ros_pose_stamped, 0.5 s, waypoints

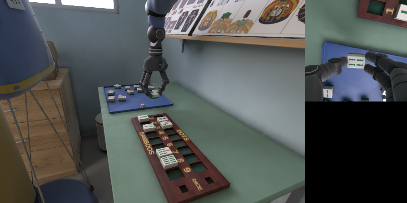R 609 26 880, 1 1 -100, -98 -22 -1, 36, tips 0 -30 176, 15 29 178, -15 29 178. Camera 405 -655 1141, 25 88 -40, 96 -26 3
pose: {position: {x: 0.6092, y: 0.0259, z: 0.8801}, orientation: {x: -0.781, y: 0.625, z: -0.002, w: 0.007}}
gripper: {position: 0.0360}
thumb: {thumb_x: 0.0000, thumb_y: -0.0300, thumb_z: 0.1765}
index: {index_x: 0.0152, index_y: 0.0286, index_z: 0.1780}
middle: {middle_x: -0.0152, middle_y: 0.0285, middle_z: 0.1782}

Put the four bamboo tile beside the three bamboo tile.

pose: {position: {x: 0.5521, y: -0.1570, z: 0.8795}, orientation: {x: -0.745, y: 0.667, z: 0.000, w: 0.001}}
gripper: {position: 0.0212}
thumb: {thumb_x: 0.0000, thumb_y: -0.0239, thumb_z: 0.1746}
index: {index_x: 0.0152, index_y: 0.0247, index_z: 0.1765}
middle: {middle_x: -0.0152, middle_y: 0.0242, middle_z: 0.1769}
